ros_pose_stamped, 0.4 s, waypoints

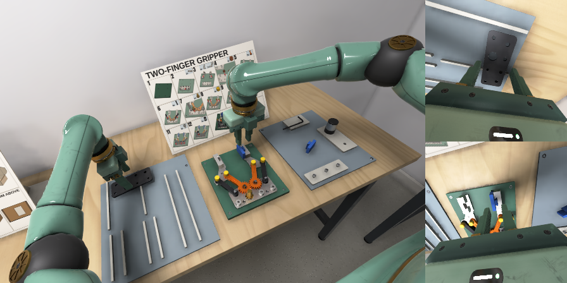R 558 -45 87, 1 0 -100, 5 -100 0, 24. L 624 336 43, 0 -11 -99, 100 0 0, 64. Base. Camera 161 178 556, 67 -20 -72, -39 -92 -10
right_pose: {position: {x: 0.5583, y: -0.0448, z: 0.0872}, orientation: {x: 1.000, y: 0.025, z: 0.006, w: 0.000}}
right_gripper: {position: 0.0245}
left_pose: {position: {x: 0.6245, y: 0.3361, z: 0.0426}, orientation: {x: 0.706, y: 0.706, z: -0.038, w: 0.038}}
left_gripper: {position: 0.0637}
base: {forward: 0.0000, left: 0.0000, turn_left: 0.000}

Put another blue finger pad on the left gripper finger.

right_pose: {position: {x: 0.5351, y: -0.1138, z: 0.0910}, orientation: {x: 0.946, y: 0.325, z: 0.005, w: -0.001}}
right_gripper: {position: 0.0267}
left_pose: {position: {x: 0.6238, y: 0.3359, z: 0.0433}, orientation: {x: 0.705, y: 0.707, z: -0.039, w: 0.038}}
base: {forward: -0.0001, left: 0.0005, turn_left: 0.000}
